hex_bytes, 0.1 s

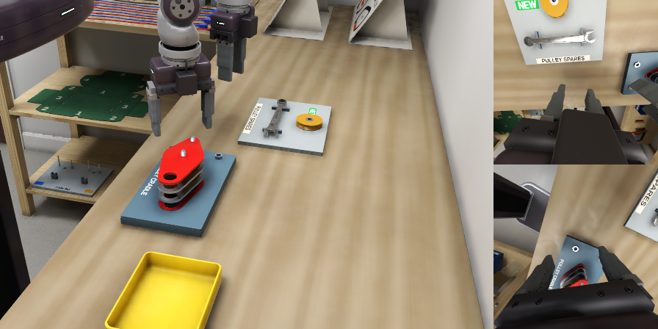R -100 437 858, -1 100 5, 93 -1 37, 84. L -16 393 1012, -1 100 0, -45 0 -89, 40. Base. Camera 517, 2 52 86, 100 -4 0

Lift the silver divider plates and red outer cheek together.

7A67F27617F286F8AA1BC800800800800800800923800800800
